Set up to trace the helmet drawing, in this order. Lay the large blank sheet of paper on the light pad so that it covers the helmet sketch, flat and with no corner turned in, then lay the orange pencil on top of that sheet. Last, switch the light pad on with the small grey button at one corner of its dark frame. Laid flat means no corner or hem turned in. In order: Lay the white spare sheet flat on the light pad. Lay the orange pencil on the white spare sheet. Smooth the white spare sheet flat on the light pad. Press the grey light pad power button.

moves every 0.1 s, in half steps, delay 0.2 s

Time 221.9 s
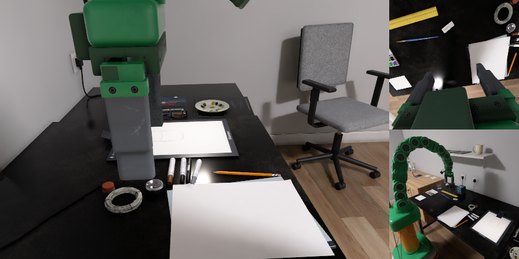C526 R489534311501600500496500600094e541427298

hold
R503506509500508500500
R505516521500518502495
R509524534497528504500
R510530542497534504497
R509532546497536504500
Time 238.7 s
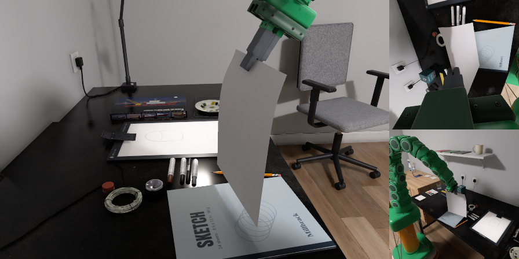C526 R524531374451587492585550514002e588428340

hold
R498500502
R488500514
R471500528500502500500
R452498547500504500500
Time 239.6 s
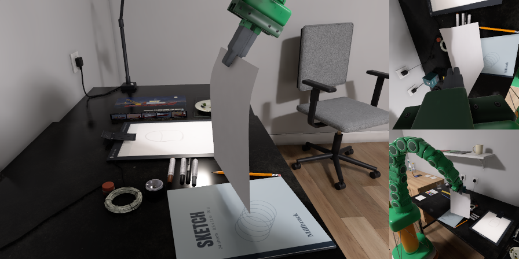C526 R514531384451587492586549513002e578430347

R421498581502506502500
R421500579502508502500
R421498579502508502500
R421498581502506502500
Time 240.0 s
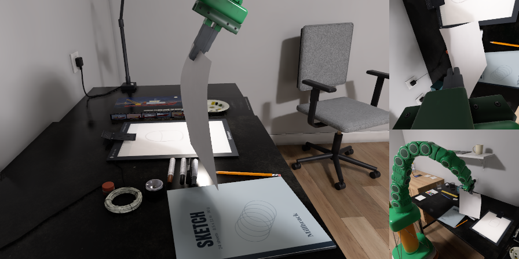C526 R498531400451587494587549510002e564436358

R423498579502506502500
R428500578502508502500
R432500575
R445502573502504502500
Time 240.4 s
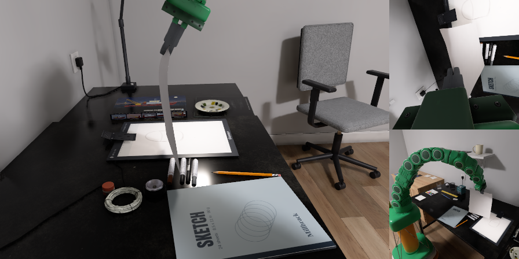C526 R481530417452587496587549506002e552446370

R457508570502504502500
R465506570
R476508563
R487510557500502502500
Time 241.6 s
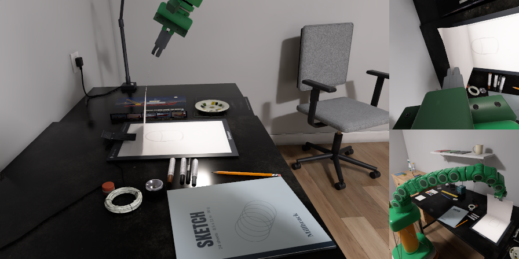C526 R474538454447585498585553503002e548475399

R577572500499500510500
R573574501500500514500
R570574503499500518500
R566580502499500518500
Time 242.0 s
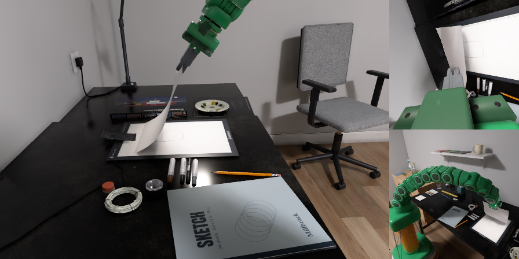C526 R488549454442581498581558503002e561474400

R564580502499500518500
R559582501499500518500
R552578502499500518500
R548578503500500516500
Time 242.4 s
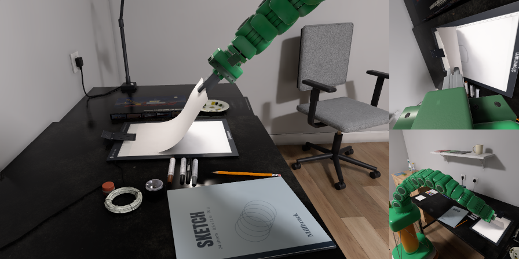C526 R505568454430571498571570503002e577485404

R538574502498500512500
R528562500499500508500
R520552499
R514544500e507534509
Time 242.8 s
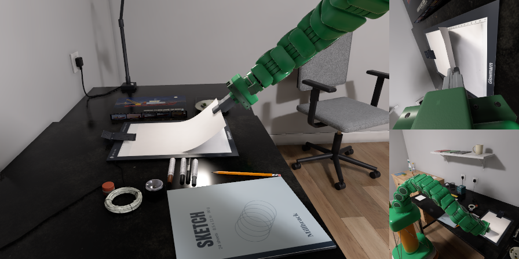C526 R515585455422562497562578502002e586502407

R510534500500500500500
R504518499
R500504500
hold
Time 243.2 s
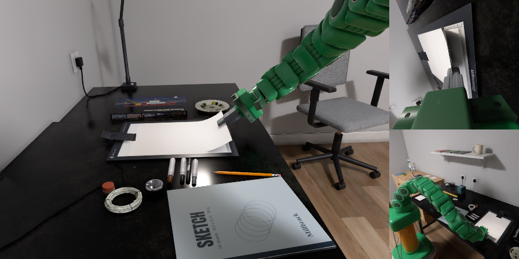C526 R518595455420561497561580502002e588510408

hold
hold
hold
hold
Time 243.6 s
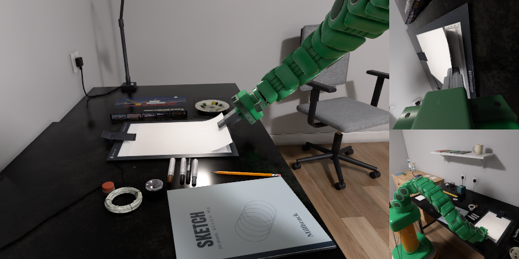C526 R518595455421561497561580502002e587510408

hold
hold
R496500499
R490500499
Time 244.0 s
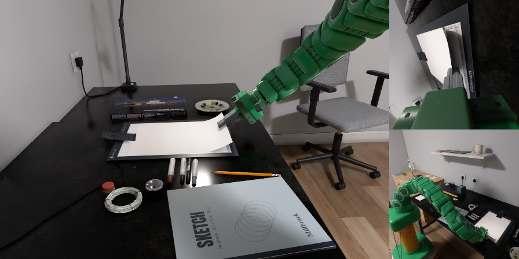C526 R518595455421561497561580502002e587510408

R488500496
R490500497
hold
hold
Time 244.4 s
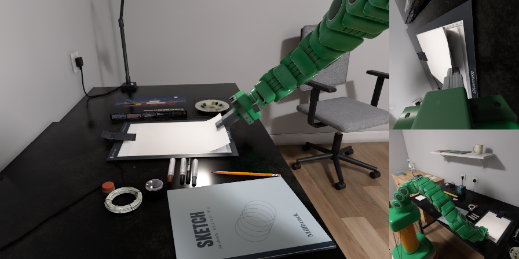C526 R516595455421561497561580502002e586510408

hold
hold
hold
hold
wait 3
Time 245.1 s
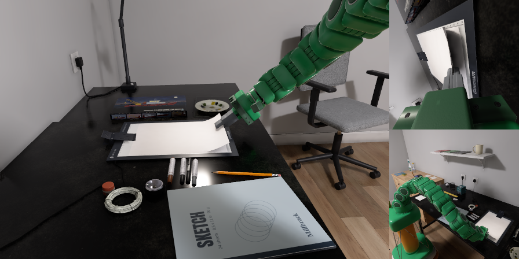C526 R516595455421561497561580502002e586510408

hold
hold
hold
hold
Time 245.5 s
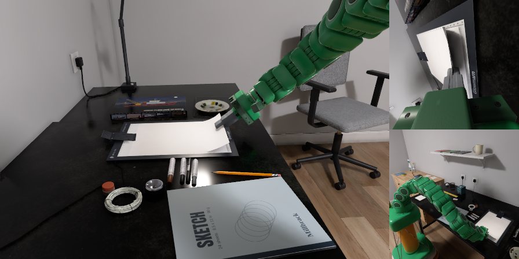C526 R516595455421561497561580502002e586510408

hold
hold
hold
hold
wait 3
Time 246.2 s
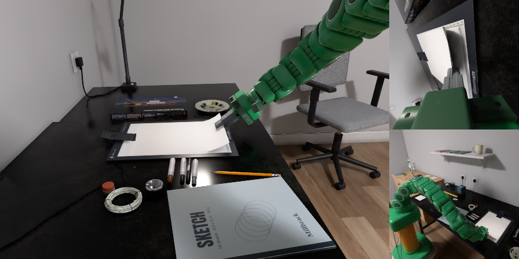C526 R516595455421561497561580502002e586510408

hold
hold
hold
hold
hold
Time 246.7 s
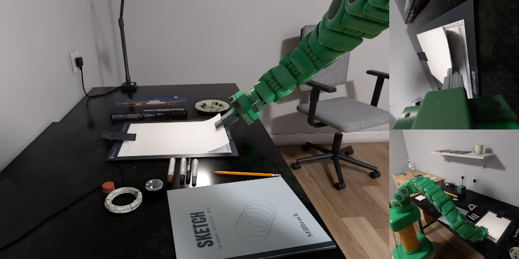C526 R516595455421561497561580502002e586510408

hold
hold
hold
hold
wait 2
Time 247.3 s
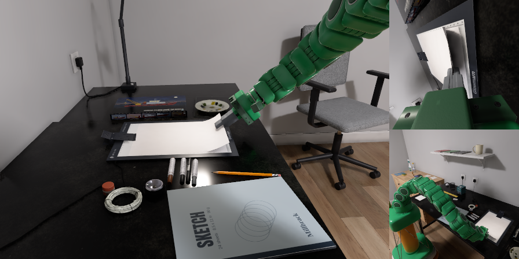C526 R516595455421561497561580502002e586510408

hold
hold
hold
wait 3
R500498500500500500520
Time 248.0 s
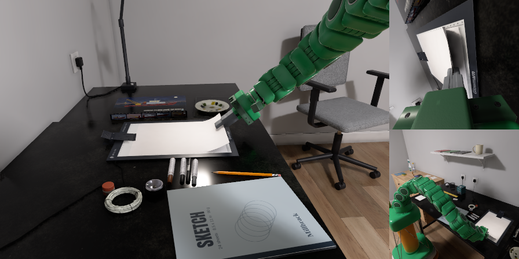C526 R516595455421561497561580502002e586510408

hold
R502498500
R506496501
R522494501
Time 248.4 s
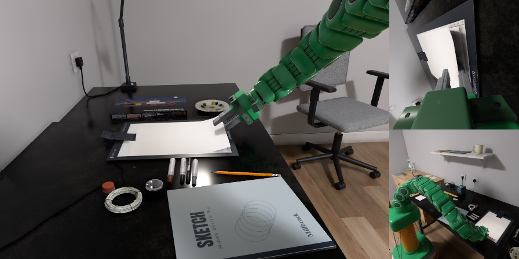C526 R516595455421561497561580502022e586510408

R538492500
R545486497502496498500
R542478490505488495503
R533470485510480487500
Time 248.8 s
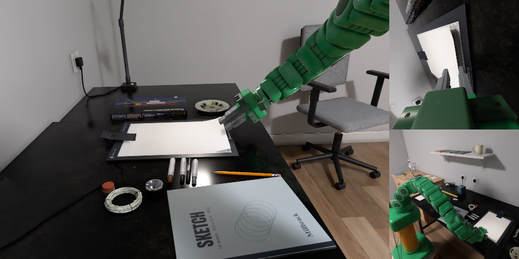C526 R522594455421561497561580503022e590509408

R521464479515474484500
R512464475515470484500
R510466473515468482500
R507476467515468482500
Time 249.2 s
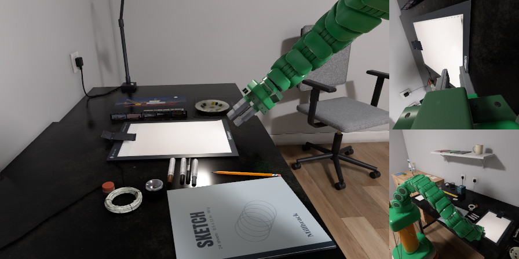C526 R528587451427568491566573519025e594500407

R504484460515470482500
R501490456515470482500
R497494451515468482500
R499500451515470484500
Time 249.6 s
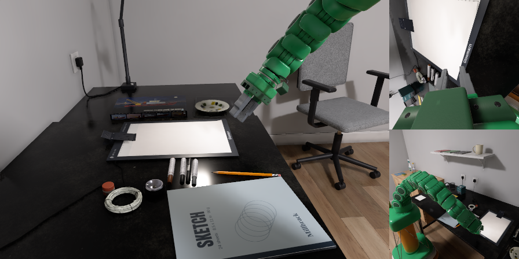C526 R529583443440578484568560542025e591489405

R500502449515470484500
R498502447515468482500
R497500453515470482500
R497500451515470482500
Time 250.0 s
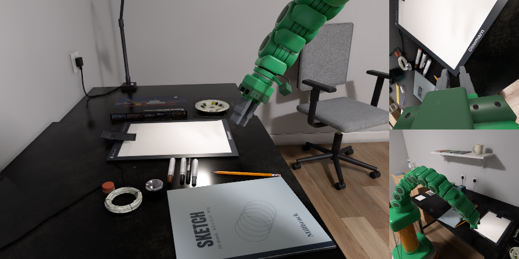C526 R529583432454587482562546563025e585480400

R498502447515468482500
R497498453515470482500
R497498453515470484500
R497500451515470484500e442470453
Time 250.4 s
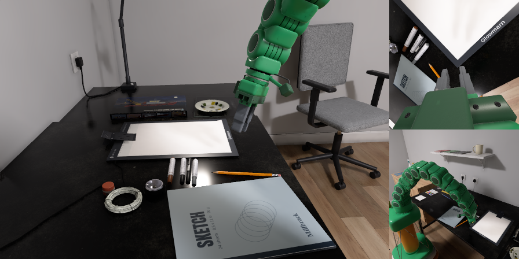C526 R529583422470594484550530581025e576473393

R499500453515470482500e439472448
R499502453515470482500
R497502455515470484500
R498506461515470482500
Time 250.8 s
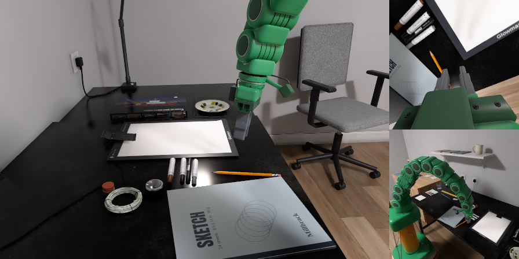C526 R529584411486599490534514593025e564466383

R499516464515472484500
R498532461510482489500
R497544463503492494500
R498548473
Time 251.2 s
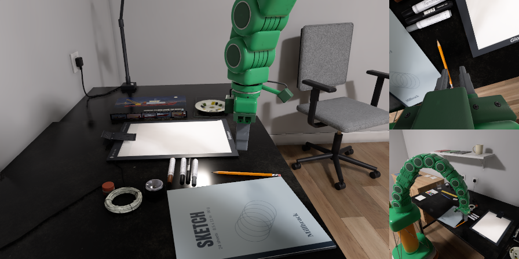C526 R529586403498600499514501599025e553463372

R501542480
R501524490
hold
hold
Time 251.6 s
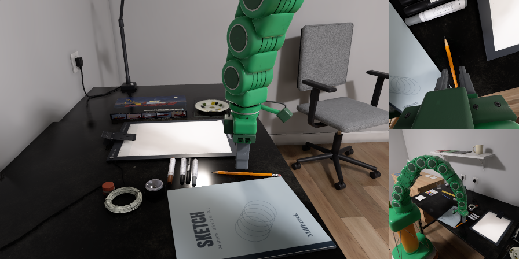C526 R528596397500600500512500599025e547469370

hold
hold
hold
hold
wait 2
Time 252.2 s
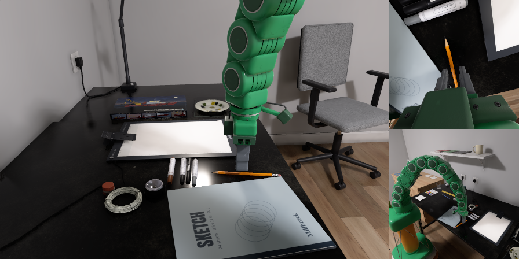C526 R528596397500600500513500599025e547470370

hold
hold
hold
hold
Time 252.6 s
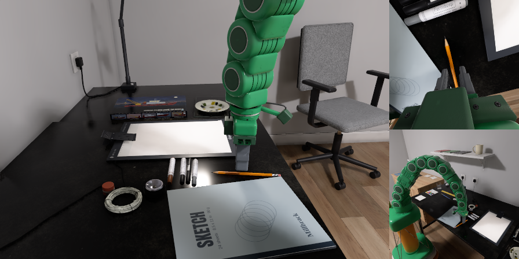C526 R528596397500600500513500599025e547470370

hold
hold
hold
hold
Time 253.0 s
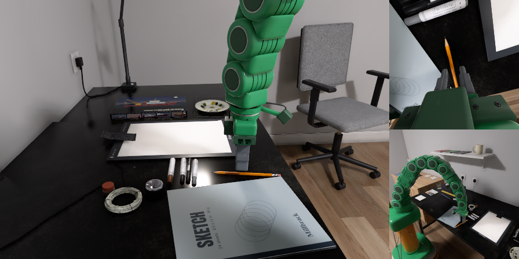C526 R528596397500600500513500599025e547470370

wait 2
R498512498
R499524496
R499528496
R501524496
R500514498
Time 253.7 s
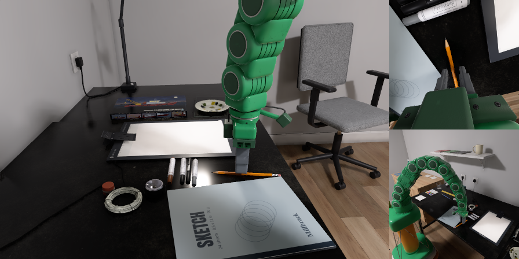C526 R528599397500600500513500599025e546472371

hold
hold
hold
hold
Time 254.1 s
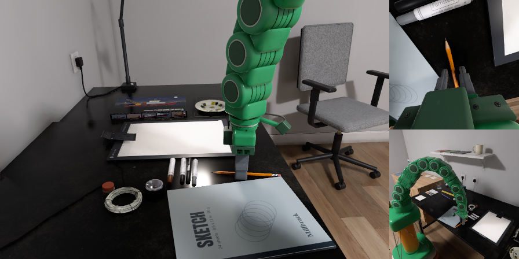C526 R528602397500600500513500599025e546474372

R500500500502500500475
hold
hold
hold
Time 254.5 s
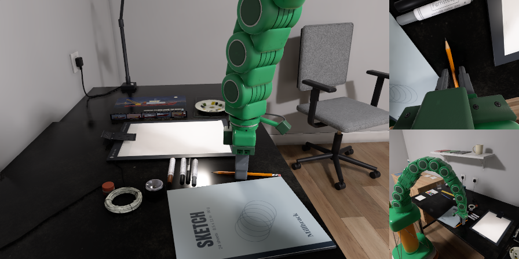C526 R528602397500600500513500599016e546474371

R500488502
R497470504
R489452517
R474440537
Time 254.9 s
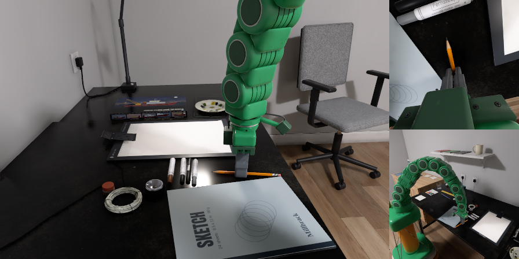C526 R528601397500600501513499599007e546474371

R459448558
R446472577
R438490588
R435498593
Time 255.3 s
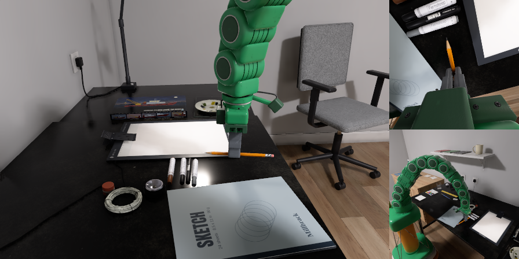C526 R524591402500600501513499599007e546468371

R438500592
R438500590
R441500582
R446502575
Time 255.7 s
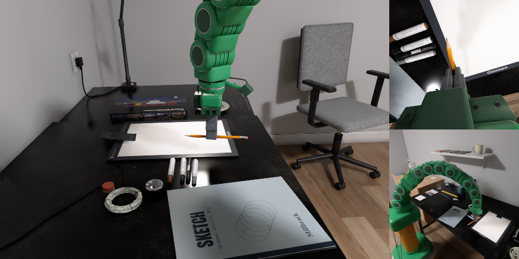C526 R509588423500600500512500599007e539476382

R451502569
R456512562
R459522557
R467536542
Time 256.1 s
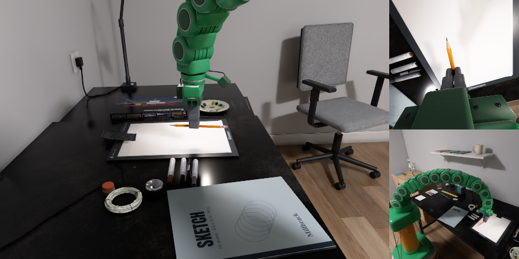C526 R498587440500600500512500599007e533488392

R480548527
R490548513
R495540505
R498524500
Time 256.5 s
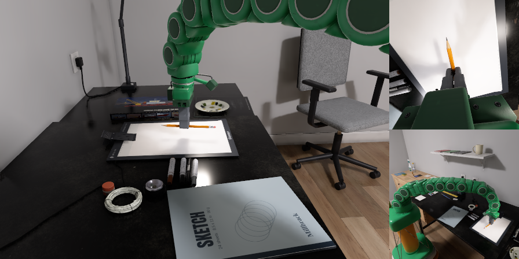C526 R491594449500600500512500599007e529503398

R500510500500502500500
hold
hold
hold
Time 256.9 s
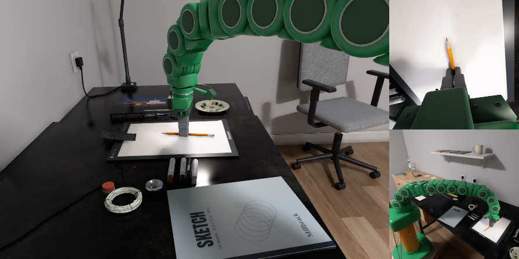C526 R490600450500600500513500599007e528508399

hold
hold
hold
hold
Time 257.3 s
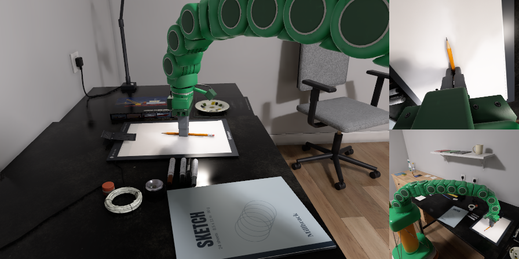C526 R490600450500600500513500599007e528508399

hold
hold
hold
hold
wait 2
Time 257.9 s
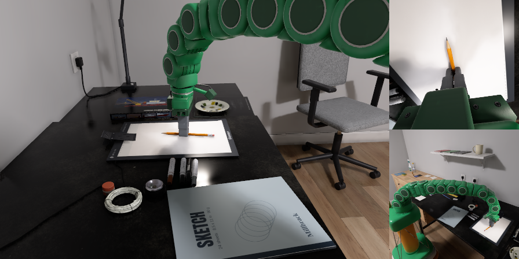C526 R490600450500600500513500599007e528508399

hold
hold
hold
hold
hold
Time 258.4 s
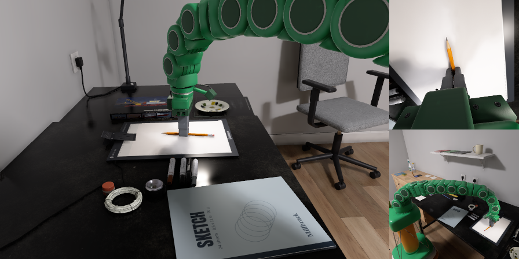C526 R490600450500600500513500599007e528508399

hold
hold
hold
hold
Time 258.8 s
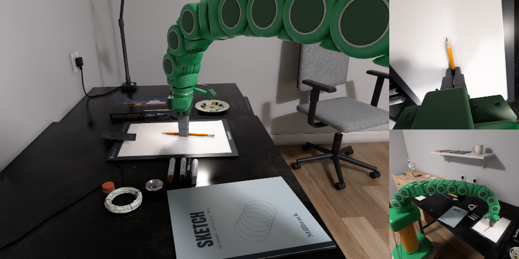C526 R490600450500600500513500599007e528508399

hold
hold
hold
hold
hold
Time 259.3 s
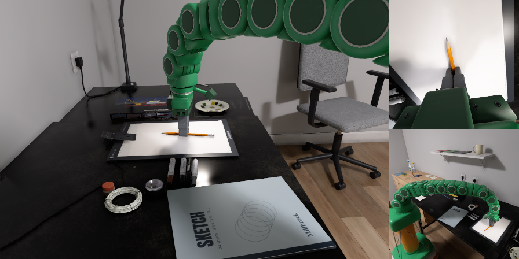C526 R490600450500600500513500599007e528508399

hold
hold
hold
hold
hold
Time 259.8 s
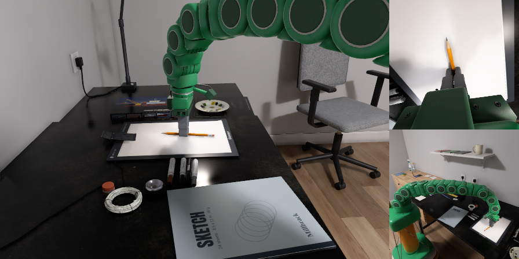C526 R490600450500600500513500599007e528508399

hold
hold
hold
hold
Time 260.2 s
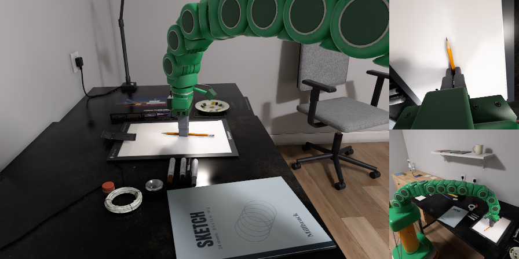C526 R490600450500600500513500599007e528508399

hold
hold
hold
hold
hold
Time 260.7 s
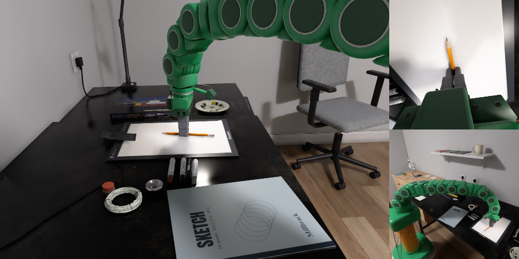C526 R490600450500600500513500599007e528508399

hold
hold
hold
R500500500
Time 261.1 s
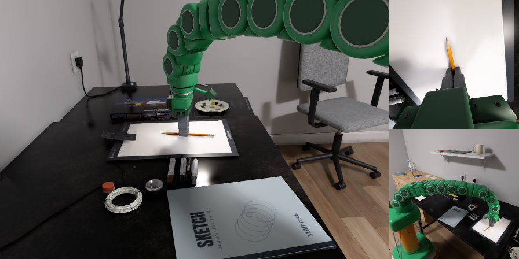C526 R490600450500600500513500599007e528508399

R500502500500500500517
hold
hold
hold
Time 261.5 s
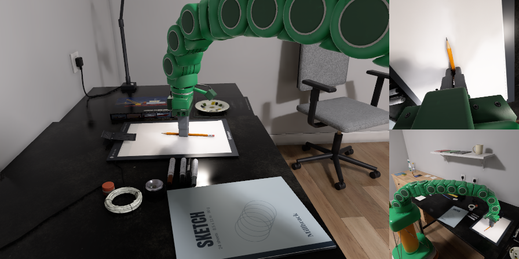C526 R490600450500600500513500599015e528508399

hold
hold
R500496498
R500480498
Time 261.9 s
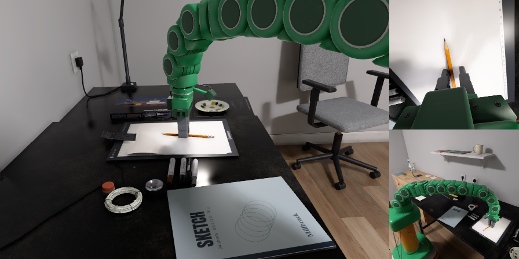C526 R490600450500600500513500599024e528508399

R496464497500500500497
R483450489502506500497
R465446478502512502497
R439464462501520504500
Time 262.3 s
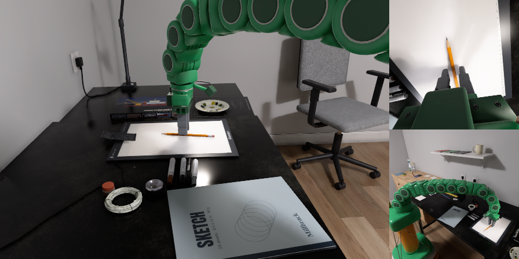C526 R490596449500600500513500599021e528505398

R420488452501528504495
R409498444501532504500
R409500444501532504497
R411502444501532504500
